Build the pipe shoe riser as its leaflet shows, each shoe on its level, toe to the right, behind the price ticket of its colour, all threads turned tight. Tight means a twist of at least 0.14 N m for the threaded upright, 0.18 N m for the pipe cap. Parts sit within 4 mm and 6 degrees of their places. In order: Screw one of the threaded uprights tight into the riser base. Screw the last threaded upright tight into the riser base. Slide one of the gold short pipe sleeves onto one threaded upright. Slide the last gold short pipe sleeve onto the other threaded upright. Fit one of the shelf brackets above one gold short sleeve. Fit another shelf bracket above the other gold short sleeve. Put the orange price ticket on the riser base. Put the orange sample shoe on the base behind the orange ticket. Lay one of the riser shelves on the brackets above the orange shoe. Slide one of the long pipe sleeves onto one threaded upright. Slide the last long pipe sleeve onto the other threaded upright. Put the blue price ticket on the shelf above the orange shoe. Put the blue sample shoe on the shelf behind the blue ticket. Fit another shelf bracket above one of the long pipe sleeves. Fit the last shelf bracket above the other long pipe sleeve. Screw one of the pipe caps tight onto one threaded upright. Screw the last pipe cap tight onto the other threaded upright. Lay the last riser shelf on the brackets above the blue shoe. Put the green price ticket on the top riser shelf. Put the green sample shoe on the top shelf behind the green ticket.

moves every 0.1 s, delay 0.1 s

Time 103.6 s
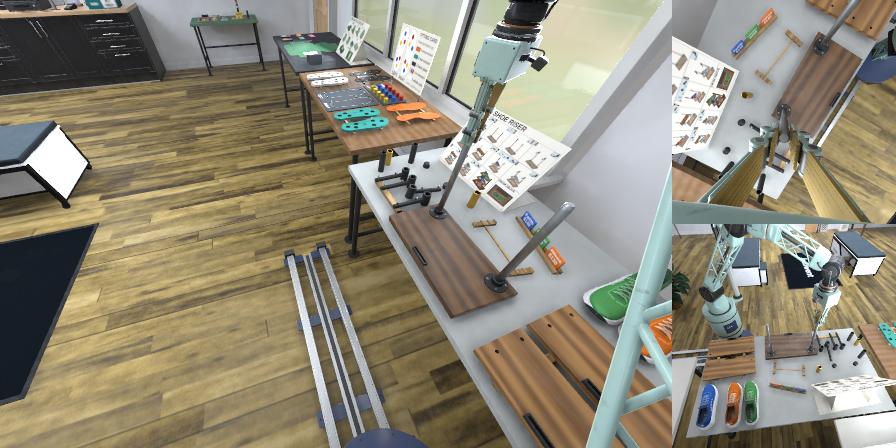C547 R599587423500600500418500443020e573470312 E537548

R500500500500542500500
R500500500500542500500
R500500500500542500500
R500500500500542500500
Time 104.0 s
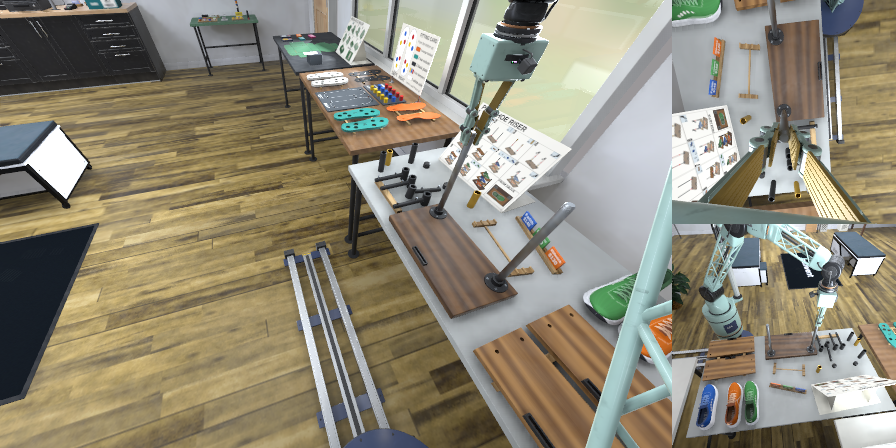C547 R599587423500600500400500501020e573470312 E537548

R500500500500542500500
R500500500500543500500
R500500500500543500500
R500500500500542500500
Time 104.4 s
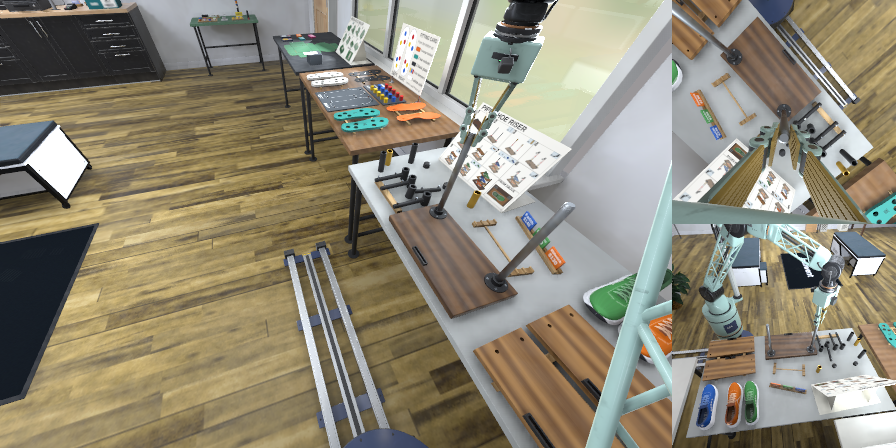C547 R599587423500600500420500560020e573470312 E537548

R500500500500542500500
R500500500500542500500
R500500500500542500500
R500500500500542500500
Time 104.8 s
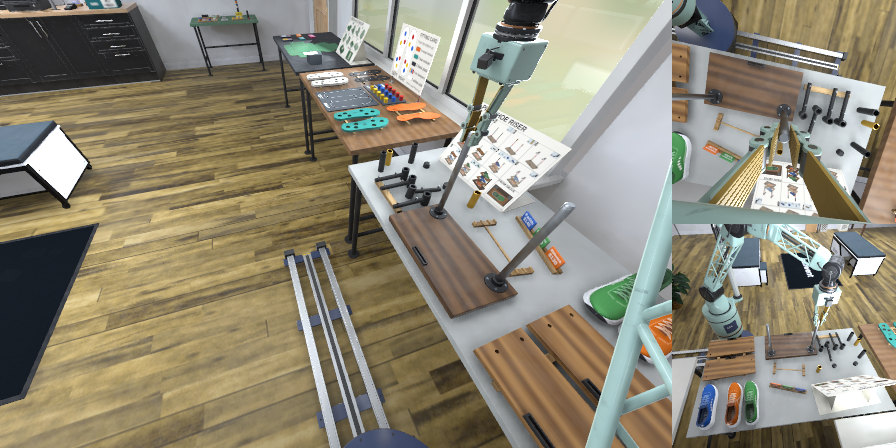C547 R599587423500600500470500595020e573470313 E537548

R500500500500542500500
R500500500500542500500
R500500500500542500500
R500500500500542500500
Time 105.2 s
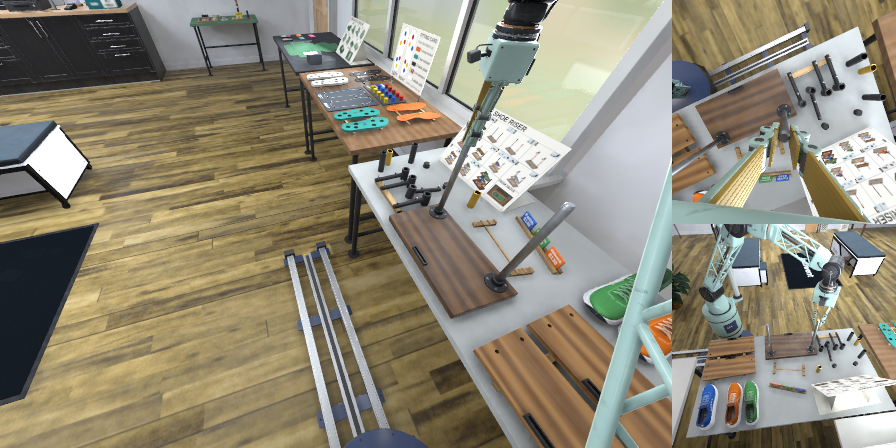C547 R599587423500600500531500595020e573471313 E537548

R500500500500543500500
R500500500500542500500
R500500500500542500500
R500500500500542500500
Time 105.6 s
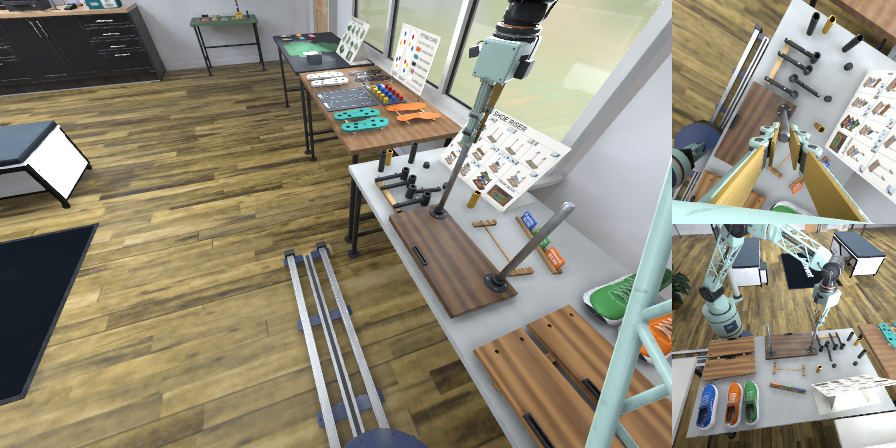C547 R599587423500600500581500559020e573471313 E537548

R500500500500543500500
R500500500500541500500
R500500500500528500500
R500500500500512500500
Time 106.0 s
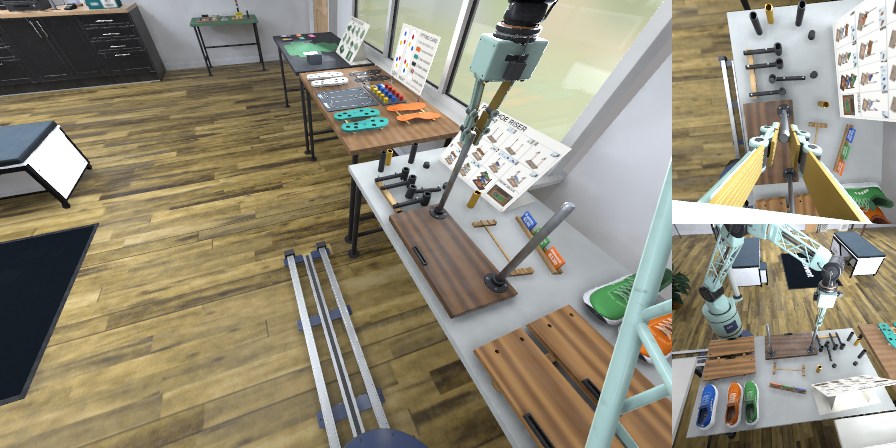C547 R599587423500600500600500503020e573471313 E537548

hold
hold
R500500500500500500510
hold
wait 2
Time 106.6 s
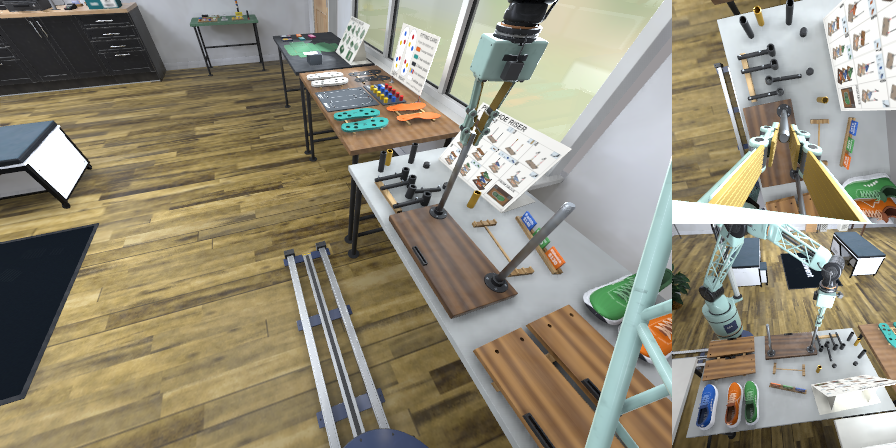C547 R599587423500600500600500498020e573471313 E537548

hold
hold
R500500500500498500500
R500500500500486500500
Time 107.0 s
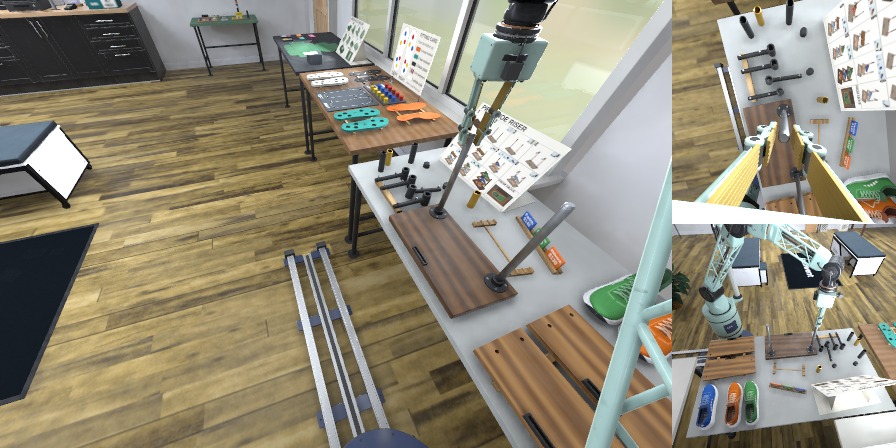C547 R599587423500600500600500498030e573471313 E537548

R500500500500470500500
R500500500500460500500
R500500500500457500500
R500500500500457500500
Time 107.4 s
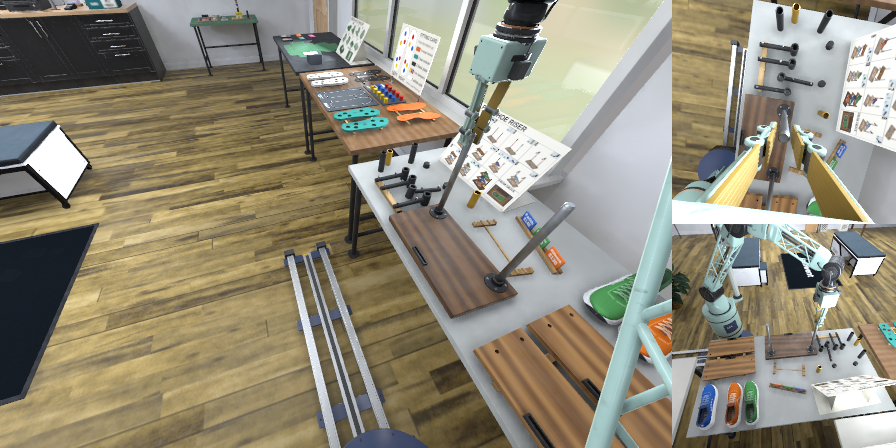C547 R599587423500600500591500541030e573471313 E537548

R500500500500457500500
R500500500500458500500
R500500500500458500500
R500500500500458500500
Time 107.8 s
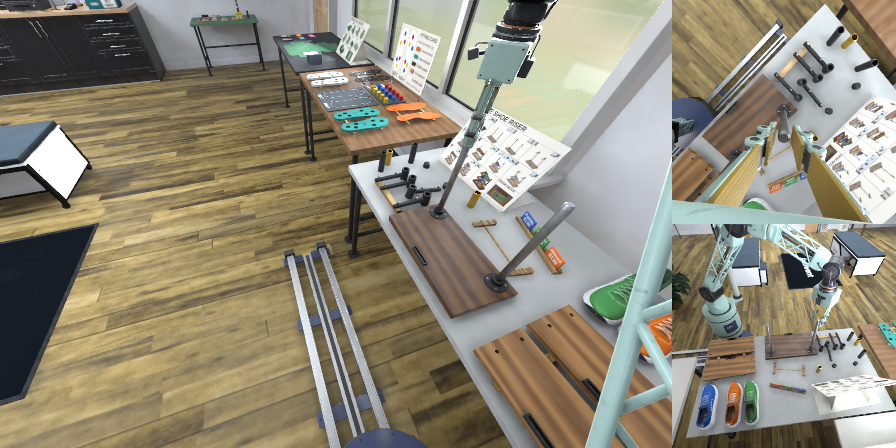C547 R599587423500600500549500587030e573471313 E537548

R500500500500458500500
R500500500500458500500
R500500500500458500500
R500500500500457500500
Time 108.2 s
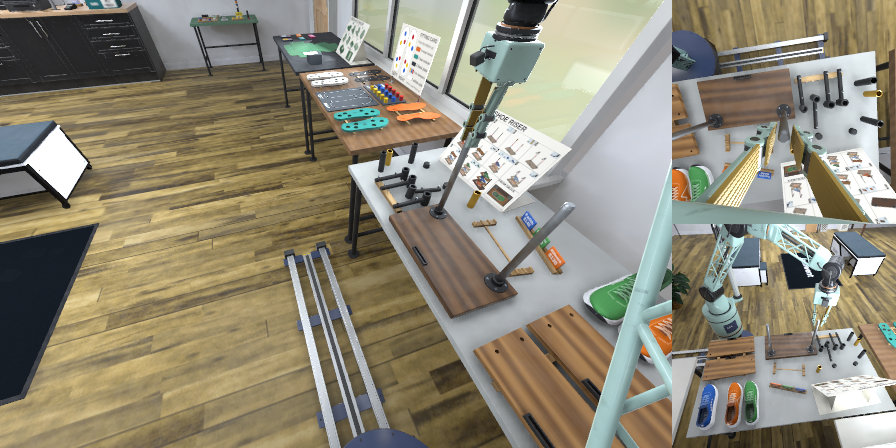C547 R599587423500600500489500599030e573470312 E537548

R500500500500458500500
R500500500500458500500
R500500500500458500500
R500500500500458500500
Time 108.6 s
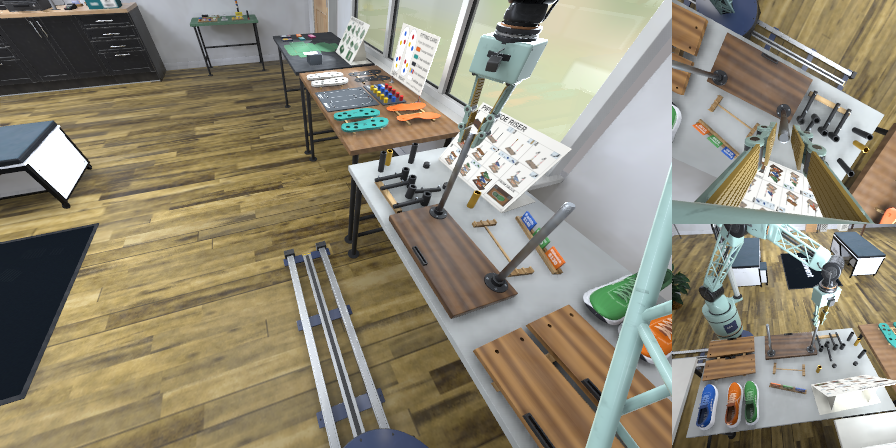C547 R599587423500600500433500574030e573470312 E537548

R500500500500458500500
R500500500500458500500
R500500500500458499500
R500500500500458499500
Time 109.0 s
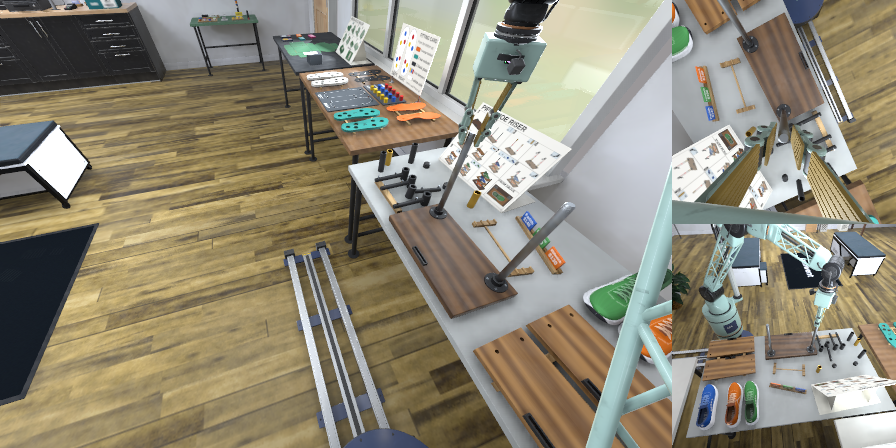C547 R599587423500600500402500521030e574470312 E537548

R500500500500458500500
R500500500500458500500
R500500500500457500500
R500500500500457500500
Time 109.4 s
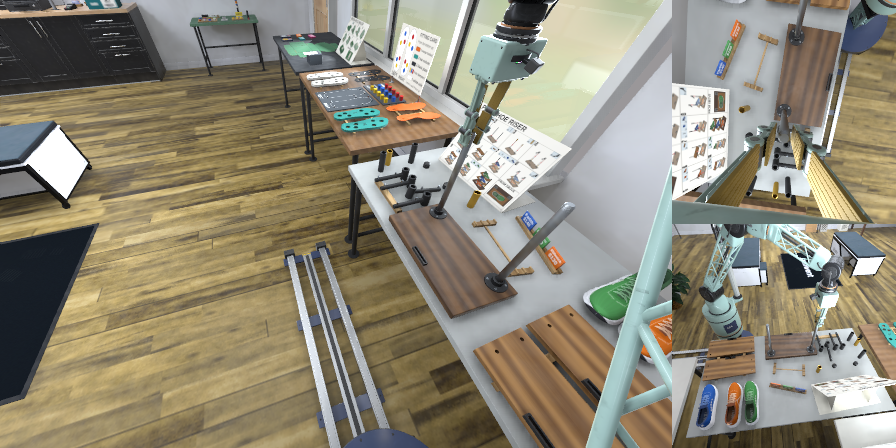C547 R599587423500600500409500459030e573470312 E537548

R501500500500458500500
R500500500500458500500
R499500500500458500500
R500500500500458500500
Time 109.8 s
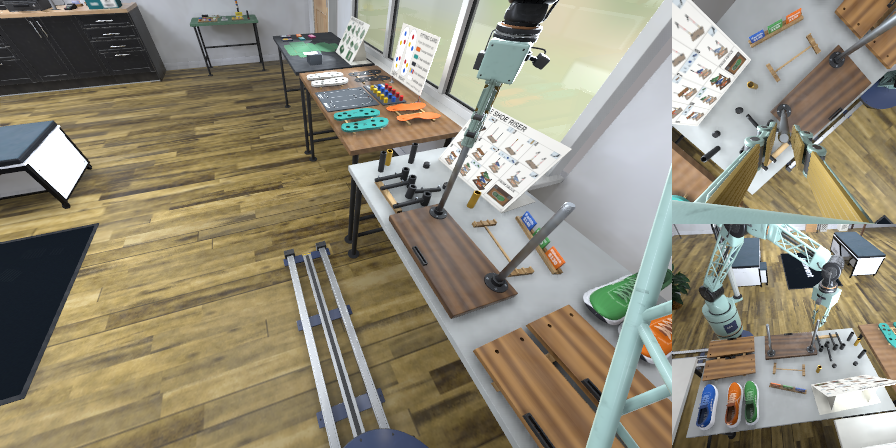C547 R599587423500600500450500413030e574470312 E537548

R500500500500458500500
R500500500500458500500
R500501500500458499500
R500500500500458499500
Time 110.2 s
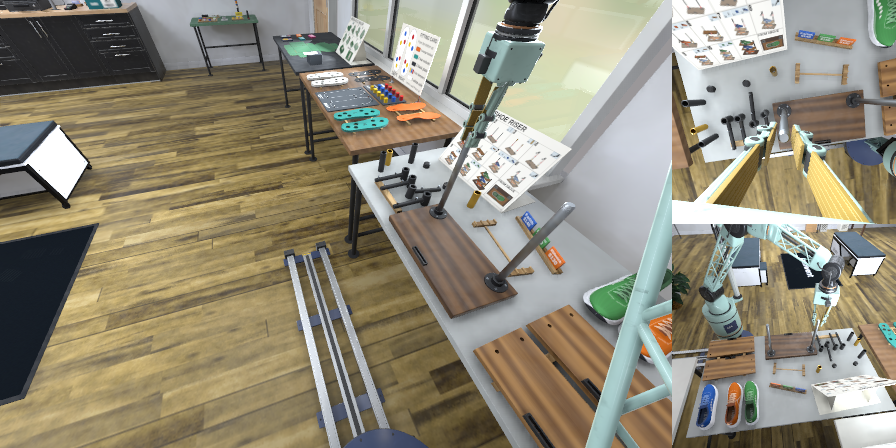C547 R599587423500600500510500400030e574471313 E537548

R500500500500458500500
R500500500500458500500
R500500500500458500500
R500499500500458500500
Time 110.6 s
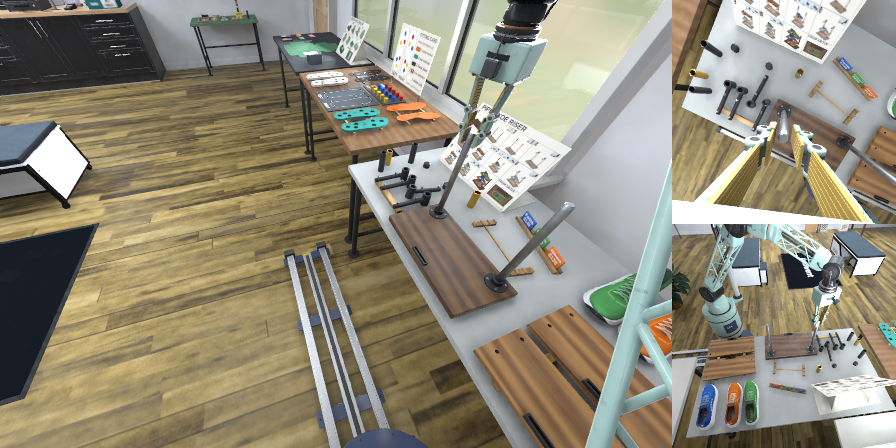C547 R599588423500600500567500425030e573470313 E537548

R501500500500465500500
R500501500500481500500
R500500500500494500500
R500500500
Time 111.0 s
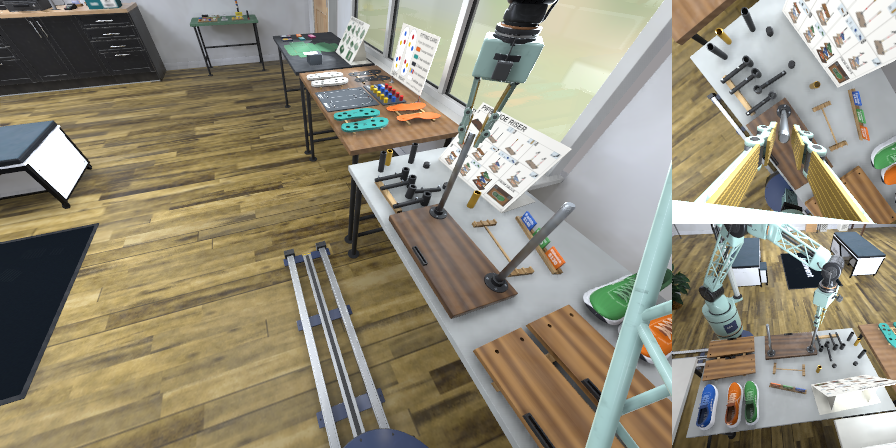C547 R599588423500600500591500458030e573470312 E537548

R500500499500501500470
hold
R500500500500500500500
hold
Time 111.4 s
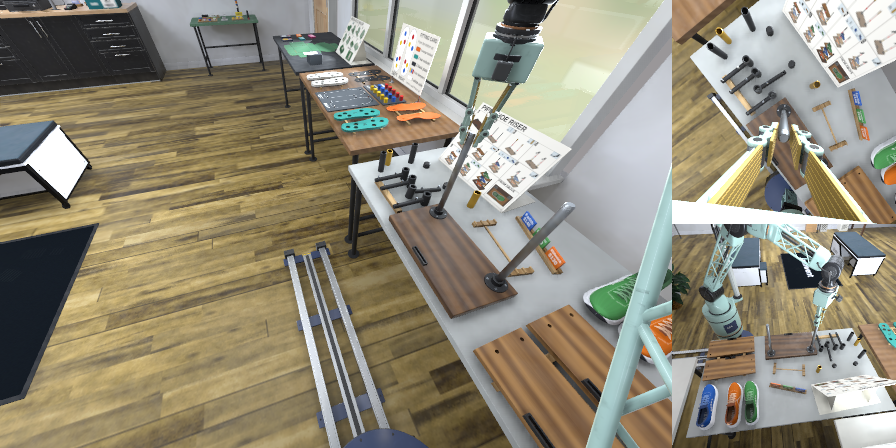C547 R599588423500600500591500458020e573470312 E537548

hold
hold
R500500500500507500500
R500500500500523500500
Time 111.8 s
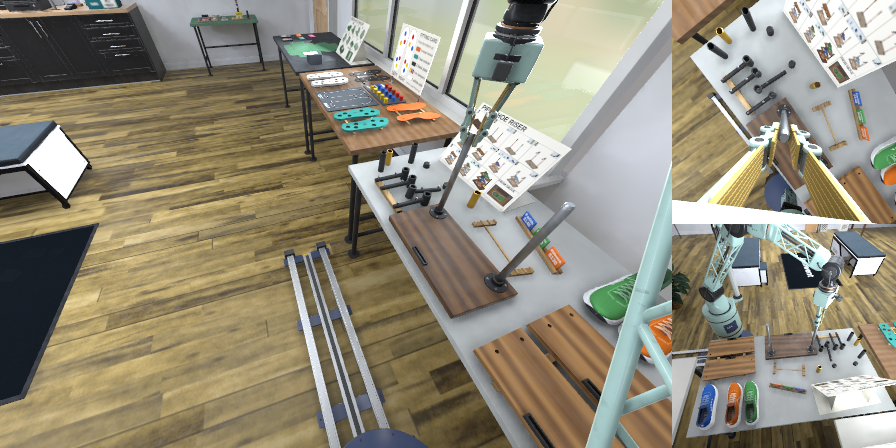C547 R599588423500600500590500457020e573470312 E537548

R500500500500536500500
R500500500500541500500
R500500500500542500500
R500500500500542500500
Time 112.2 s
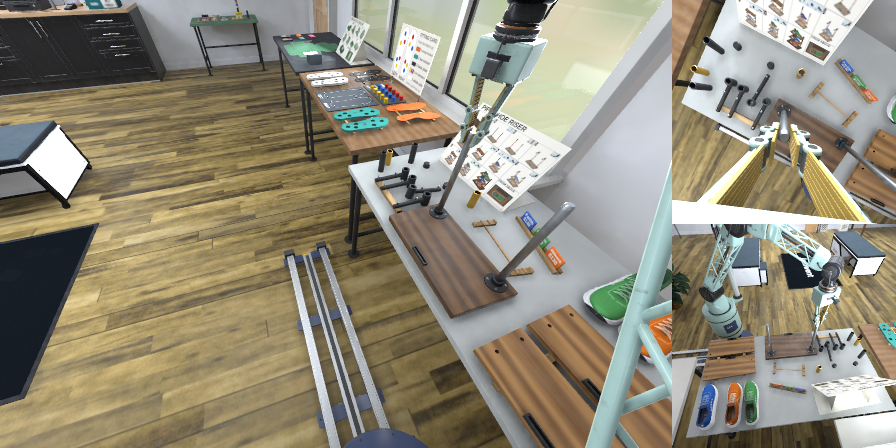C547 R599588423500600500557500418020e573470312 E537548

R501500500500542500500
R501500500500543500500
R501500500500543500500
R500500500500542500500
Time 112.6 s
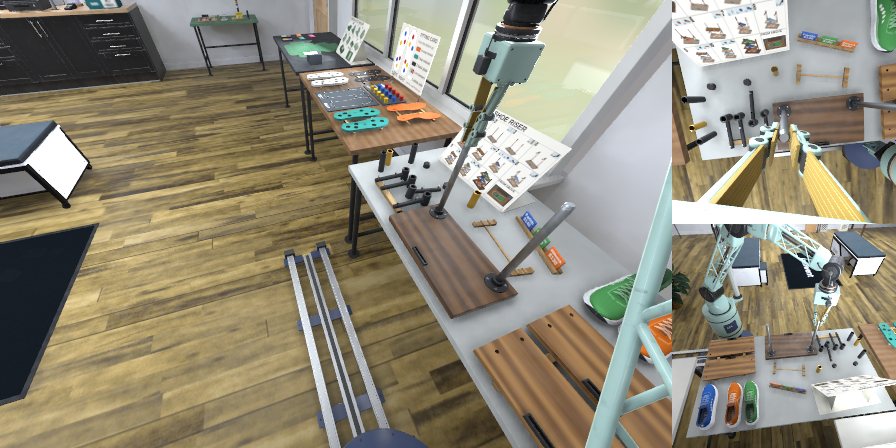C547 R599588423500600500498500400020e573471313 E537548

R500500500500542500500
R500500500500542500500
R501500500500542500500
R501500499500542500500
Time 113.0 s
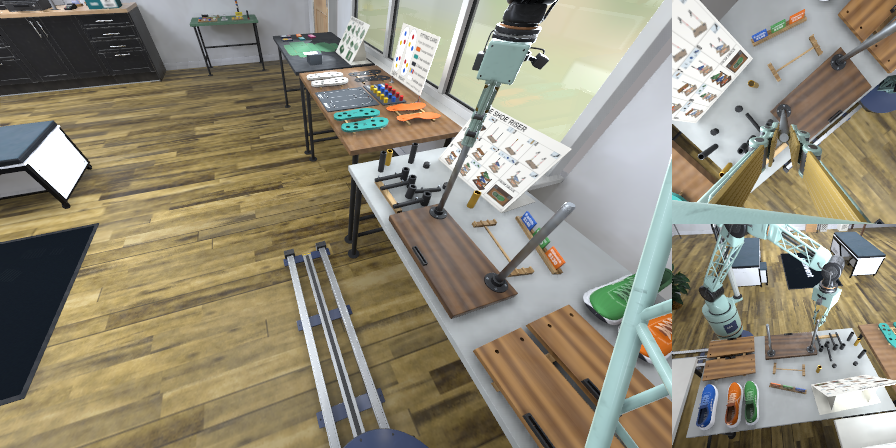C547 R599588423500600500440500420020e573471313 E537548

R500500499500543500500
R500500499500543500500
R500500499500542500500
R500500499500542500500
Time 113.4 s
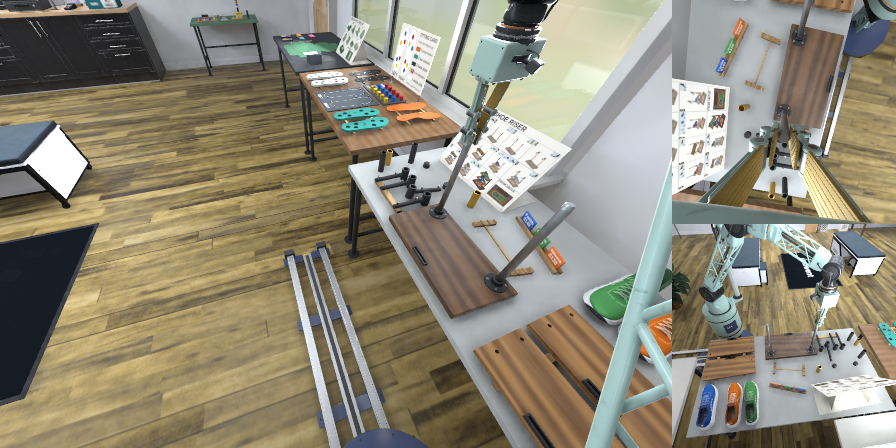C547 R599588423500600500404500470020e573471313 E537548

R500500499500542500500
R500500499500542500500
R500500499500543500500
R500500499500543500500
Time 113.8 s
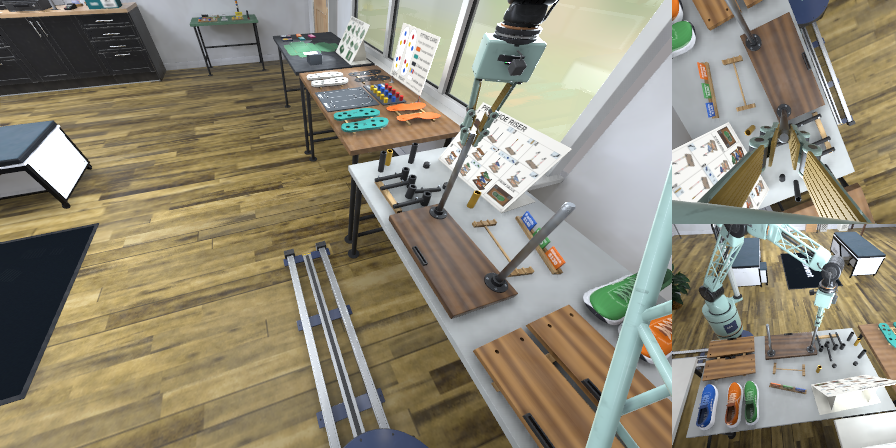C547 R599588423500600500405500532020e573470312 E537548

R500500499500542500500
R500500499500542500500
R500500500500542500500
R499500500500542500500
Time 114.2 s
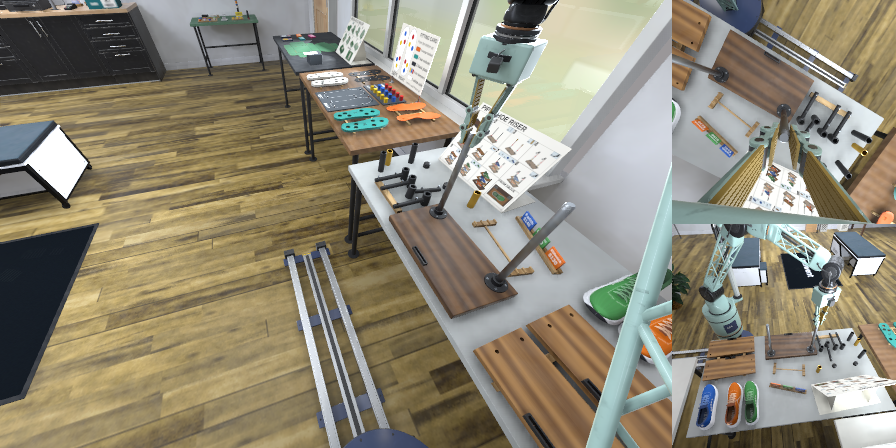C547 R599588423500600500442500582020e573470312 E537548

R499500500500542500500
R500500499500542500500
R500500500500542500500
R500500500500543500500
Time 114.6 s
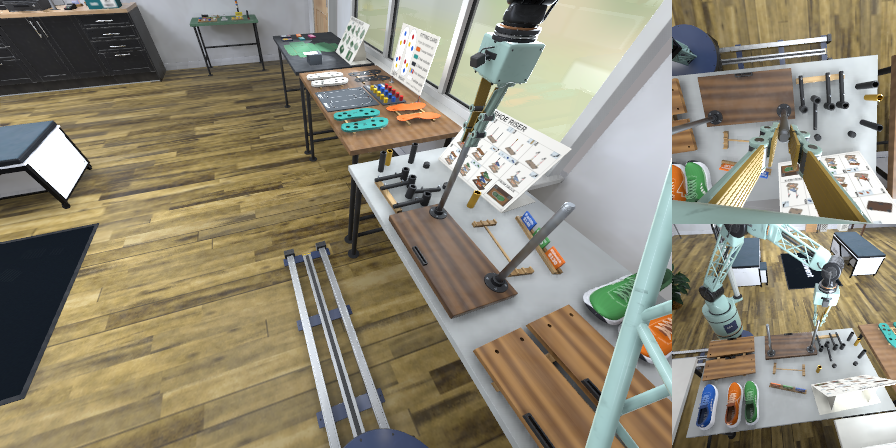C547 R599588423500600500500500600020e573470312 E537548

R499500500500543500500
R500500500500542501500
R500500500500542501500
R500500500500542500500
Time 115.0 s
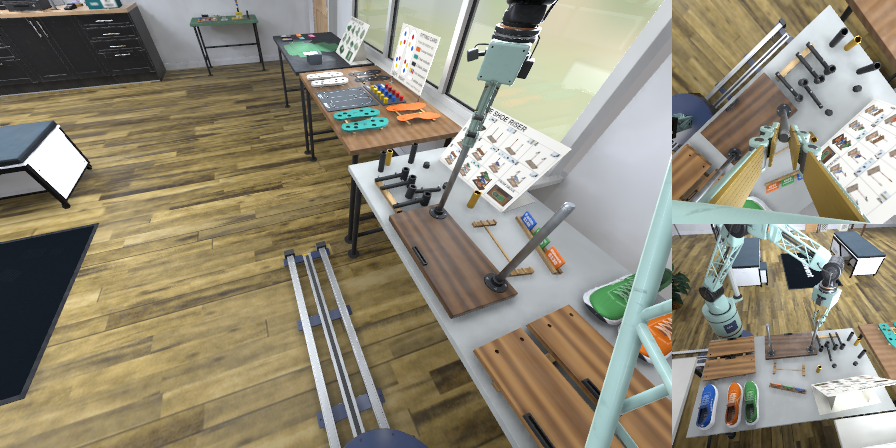C547 R599588423500600500559500581020e573471313 E537548

R499500500500542500500
R500500500500542500500
R500500500501542500500
R500500500500541500500
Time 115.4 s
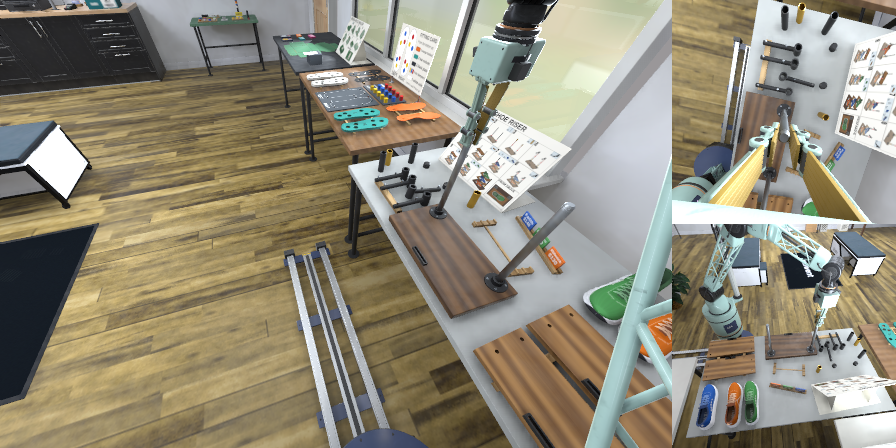C547 R599588423500600500595500531020e573471313 E537548

R500500500500529500500
R500500500500512500500
hold
hold
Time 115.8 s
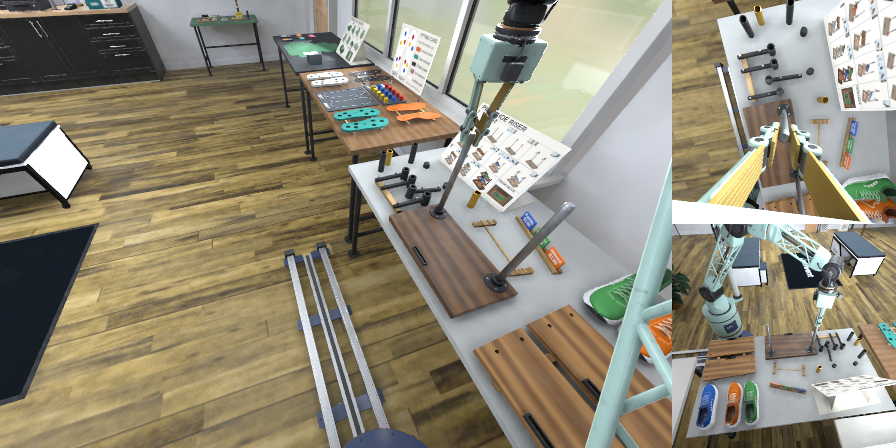C547 R599588423500600500600500498020e573471313 E537548

R500500500500500500510
hold
hold
hold
R500500500500493500500
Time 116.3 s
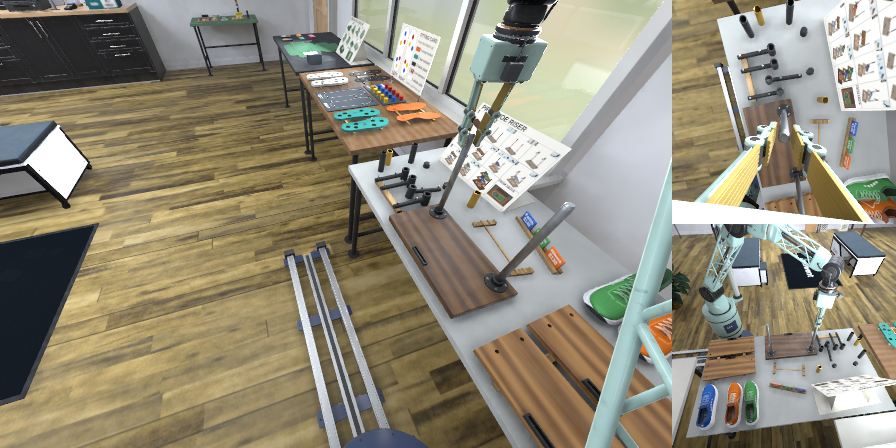C547 R599588423500600500600500498030e573471313 E537548

R500500500500478500500
R500500500500465500500
R500500500500459500500
R500500500500458500500
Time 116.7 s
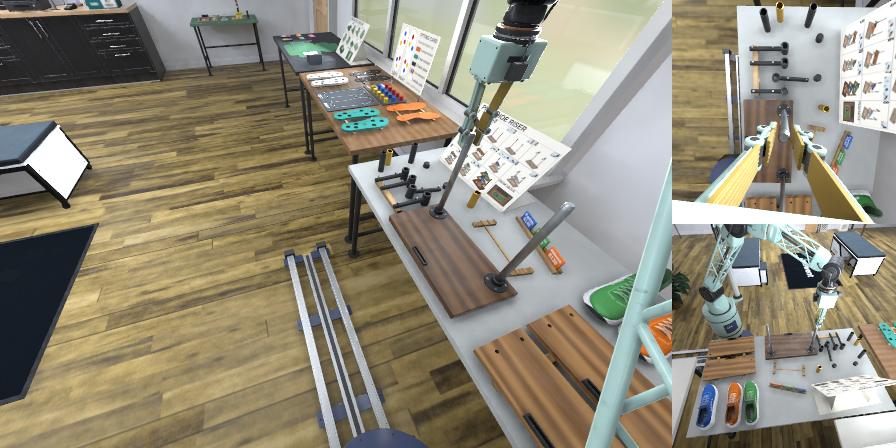C547 R599588423500600500597500526030e573471313 E537548

R500500500500458500500
R500500500500459500500
R500500500500459500500
R500500500500459500500
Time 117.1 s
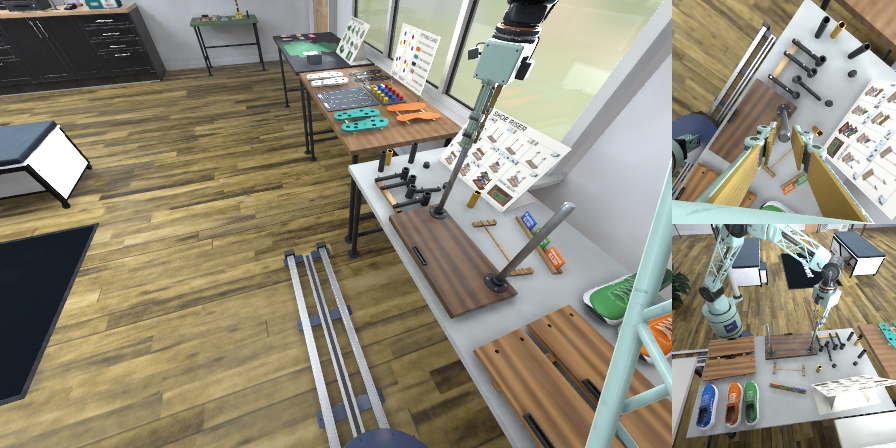C547 R599588423500600500564500577030e573471313 E537548

R500500500500459500500
R500499500500458500500
R500500500500459500500
R500500500500459500500
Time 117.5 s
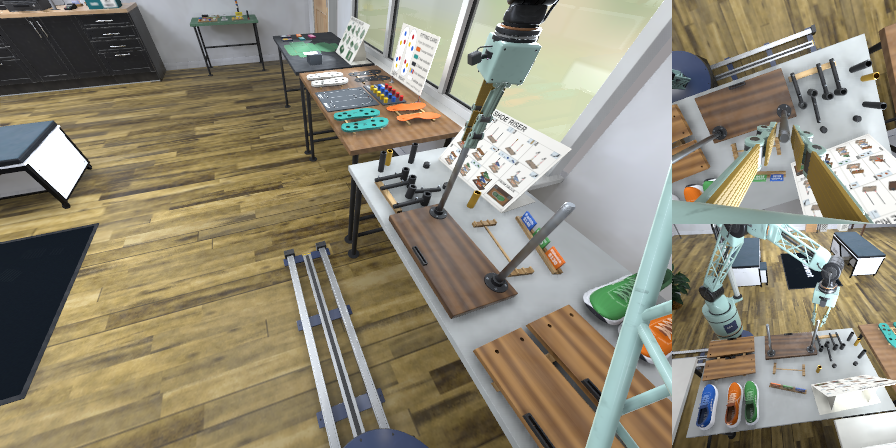C547 R599588423500600500508500600030e573470312 E537548

R500500500500459500500
R500500500500459500500
R500500500500459500500
R500500500500459500500
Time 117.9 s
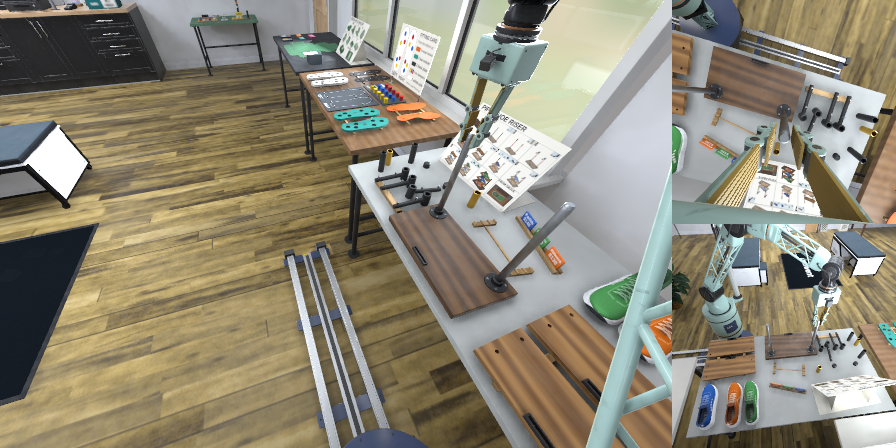C547 R599588423500600500449500586030e573470312 E537548

R500500500500459500500
R500500500500458500500
R500500500500459499500
R500500500500459499500
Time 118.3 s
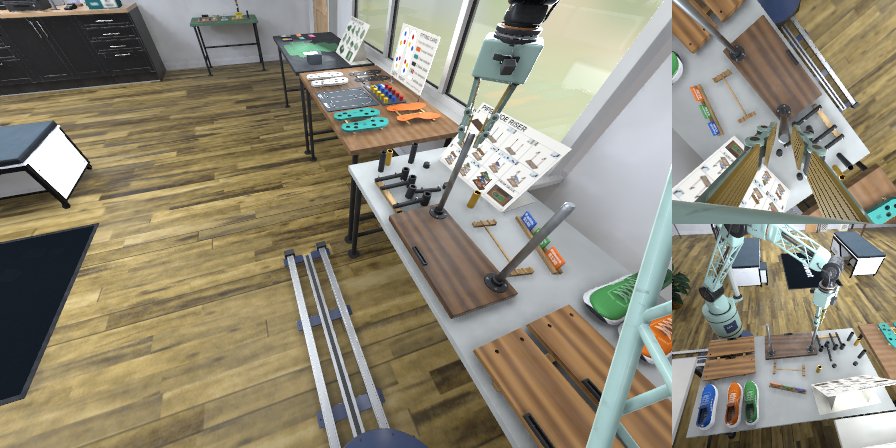C547 R599588423500600500409500541030e574470312 E537548

R500500500500459500500
R500500500500459500500
R500500500500461500500
R500500500500474500500
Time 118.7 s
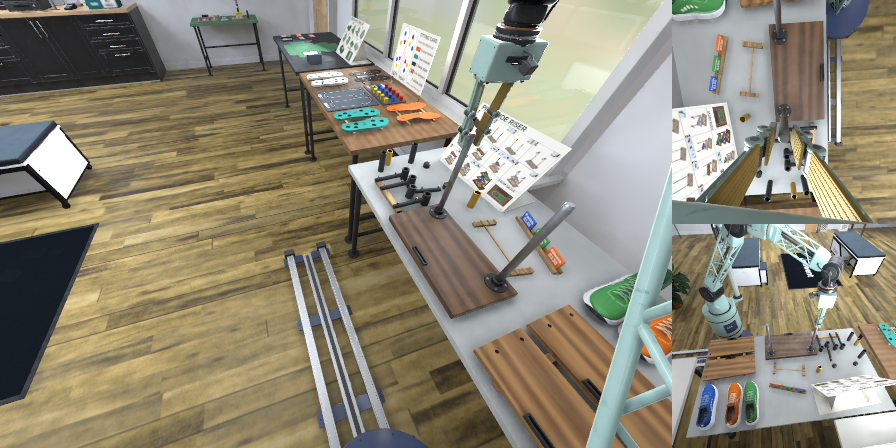C547 R599588423500600500402500481030e573470312 E537548

hold
R500500500500499500500
R499499500500500500470
hold
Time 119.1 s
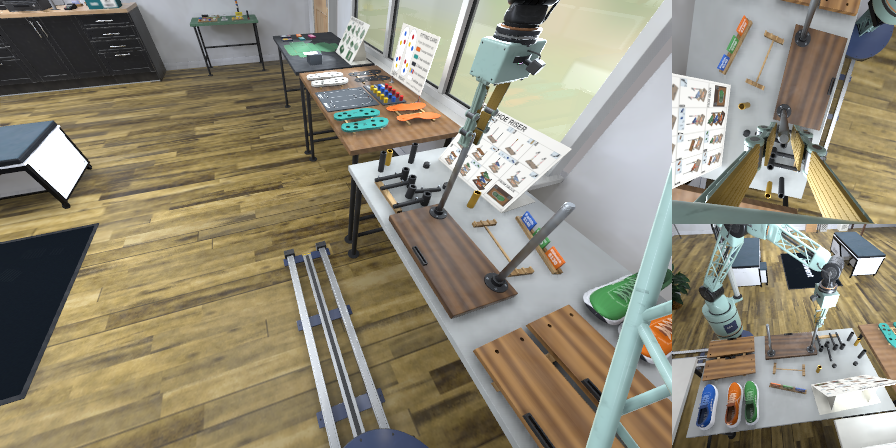C547 R599588423500600500409500459030e574470312 E537548

R500500500
hold
hold
hold
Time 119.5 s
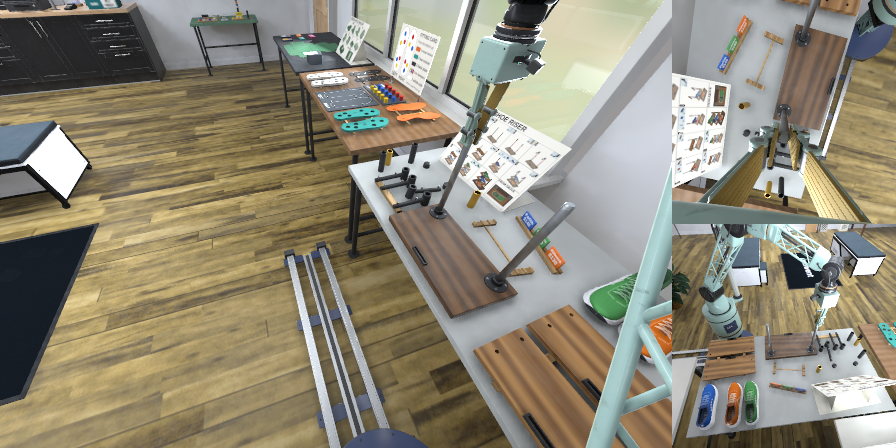C547 R599588423500600500409500459020e573470312 E537548

R500500500500502500500
R500500500500516500500
R500500500500531500500
R500500500500540500500
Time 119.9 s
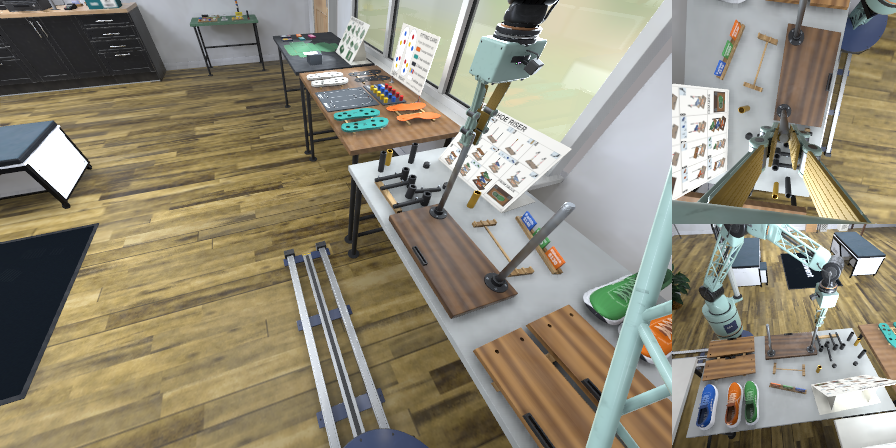C547 R599588423500600500403500474020e573470312 E537548

R500500500500541500500
R500500500500541500500
R500500500500541500500
R500500500500541500500
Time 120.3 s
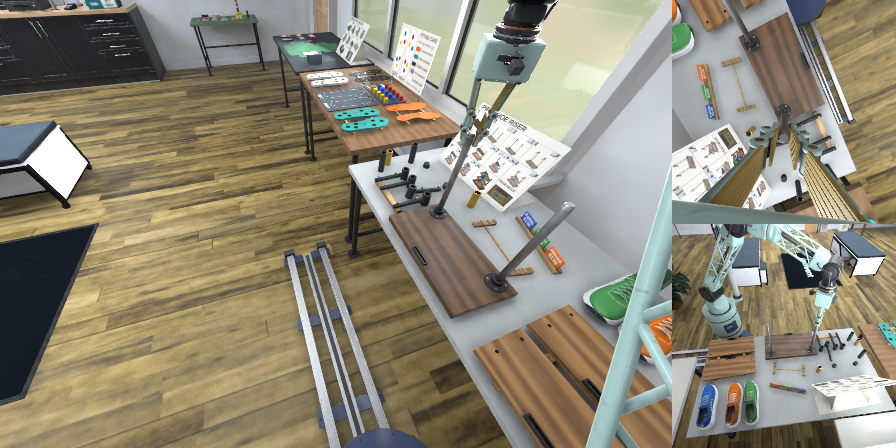C547 R599588423500600500406500533020e573470312 E537548

R500500500500542500500
R500500500500542500500
R500500500500541500500
R500500500500541500500
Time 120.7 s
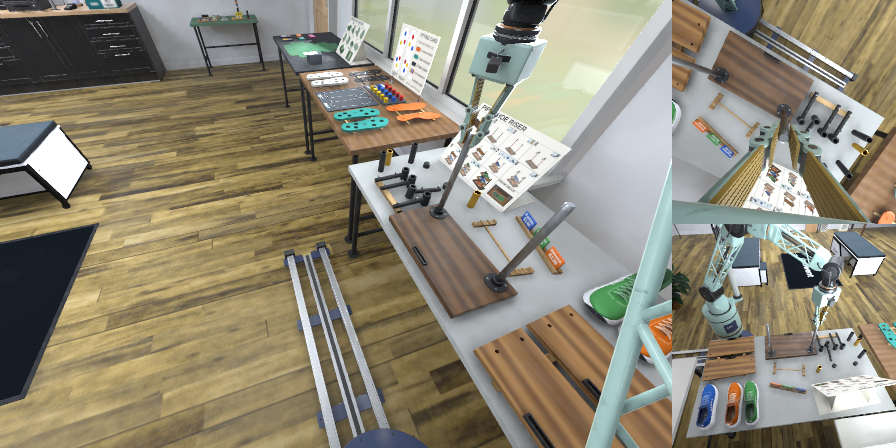C547 R599588423500600500442500582020e573470312 E537548

R500500500500541500500
R500500500500541500500
R500500500500541500500
R500500500500542500500
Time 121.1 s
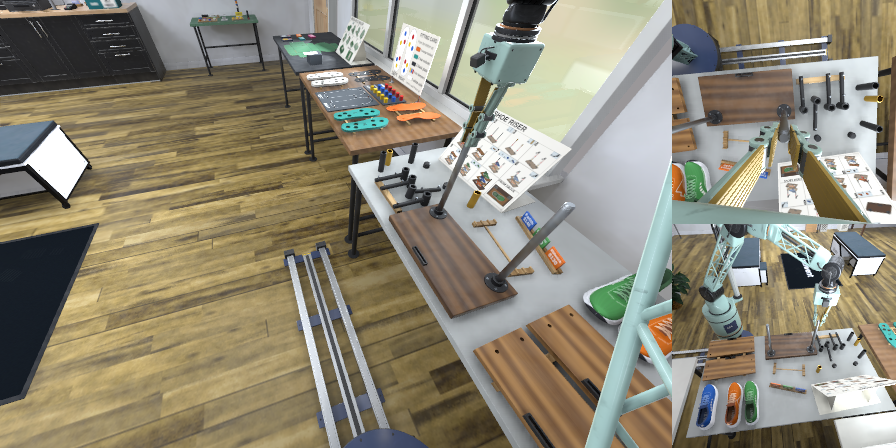C547 R599588423500600500499500600020e573471313 E537548

R500500500500542500500
R500500500500541500500
R500500500500541500500
R500500500500541500500
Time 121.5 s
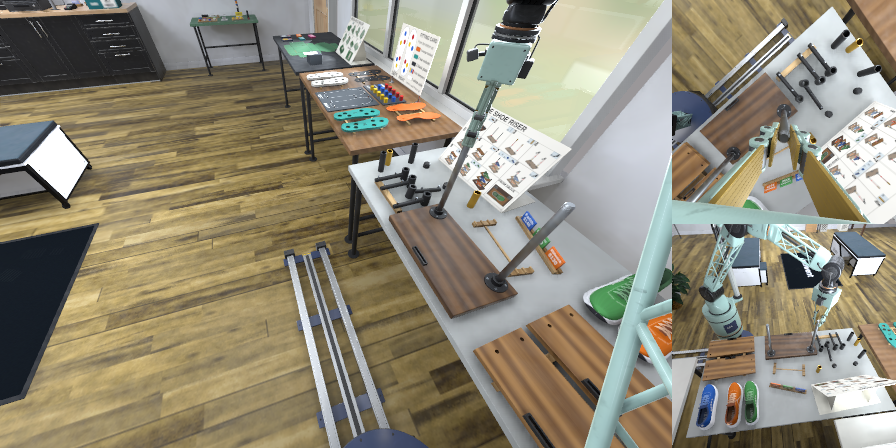C547 R599588423500600500557500582020e573471313 E537548

R500500500500542500500
R500500500500542500500
R500500500500542500500
R500500499500542500500
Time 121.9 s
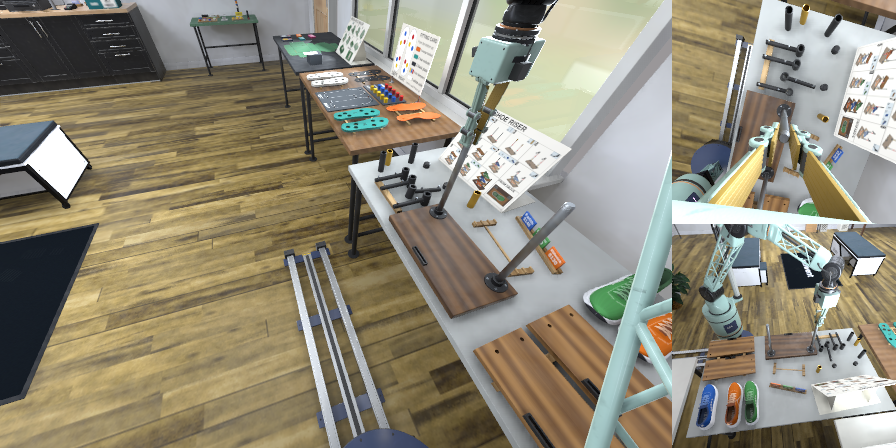C547 R599588423500600500594500535020e573471313 E537548

R500500500501533500500
R500500500501517500500
R500500500500505500500
hold
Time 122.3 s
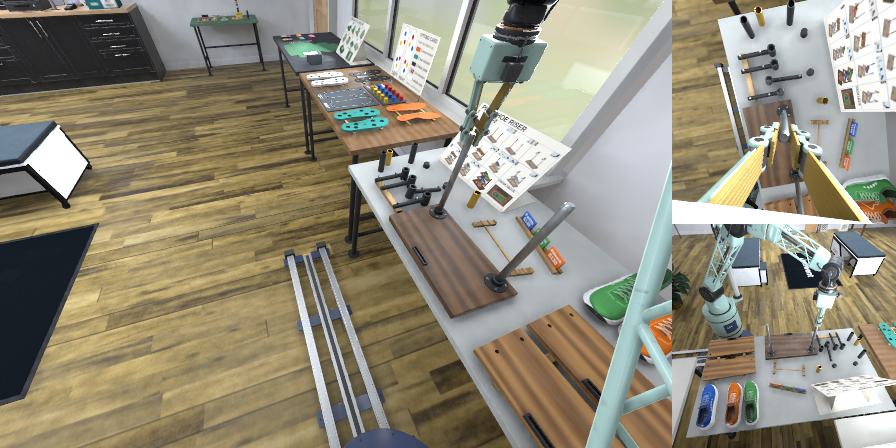C547 R599588423500600500600500498020e573470312 E537548

hold
R500500500500500500511
hold
hold
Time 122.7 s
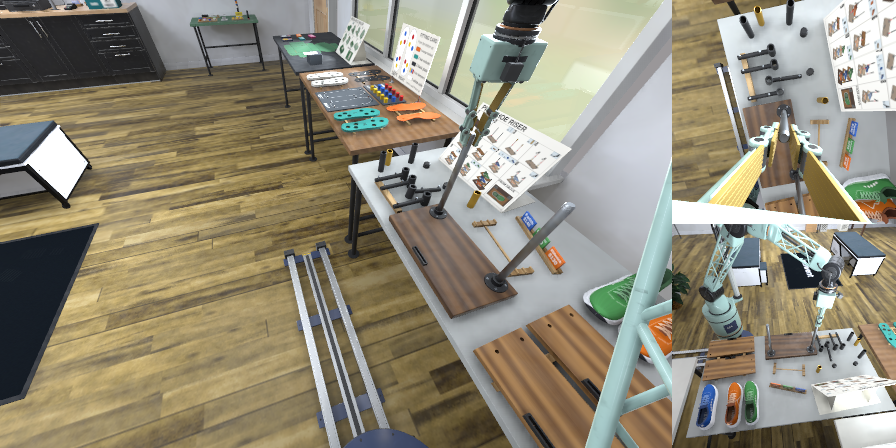C547 R599588423500600500600500498025e573471313 E537548

hold
R500500500500491500500
R500500500500475500500
R500500500500463500500
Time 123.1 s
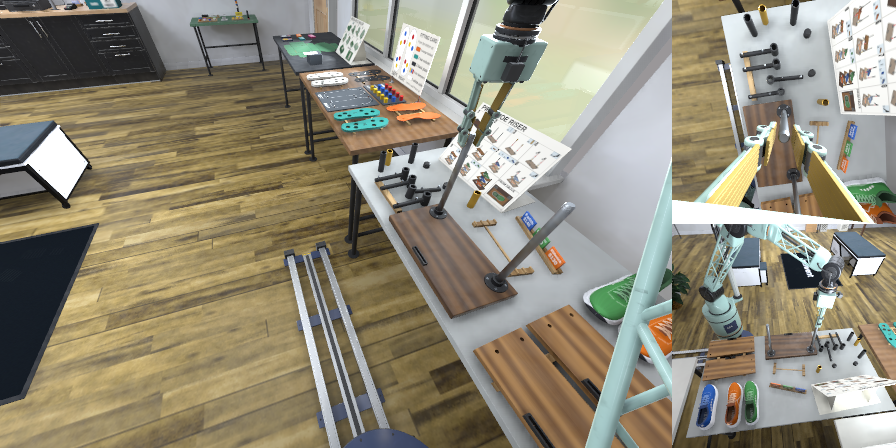C547 R599588423500600500600500507031e573471313 E537548

R500500500500459500500
R500500500500459500500
R500500500500465500500
R500500500500481500500
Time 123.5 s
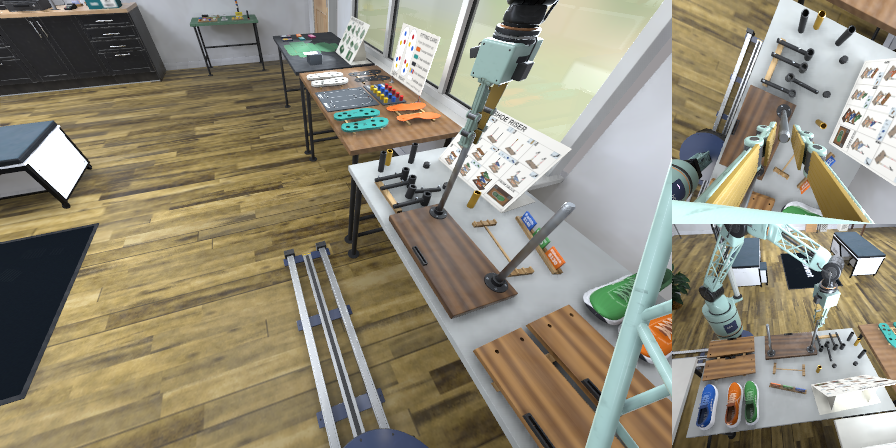C547 R599588423500600500579500562031e573471313 E537548

hold
R500500500500500500500
R500500500500500500469
hold
hold
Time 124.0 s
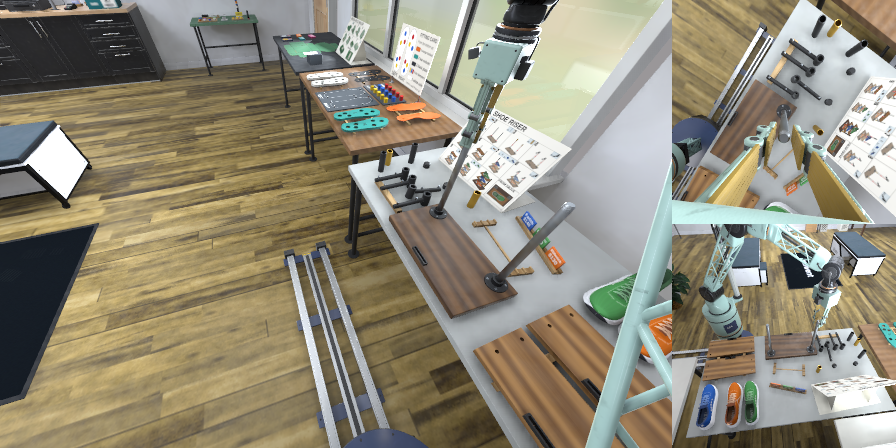C547 R599588423500600500572500570031e573471313 E537548

hold
hold
hold
R500500500500507500500
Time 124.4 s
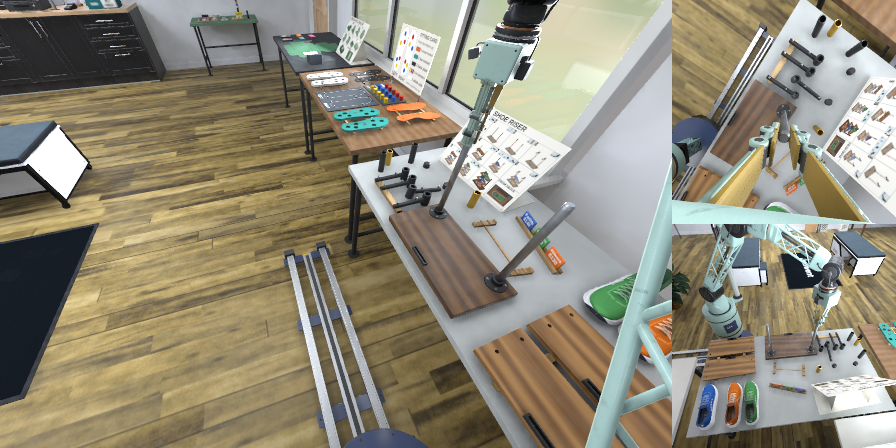C547 R599588423500600500572500570020e573471313 E537548

R500500500500522500500
R500500500500535500500
R500500500500542500500
R500500500500542500500
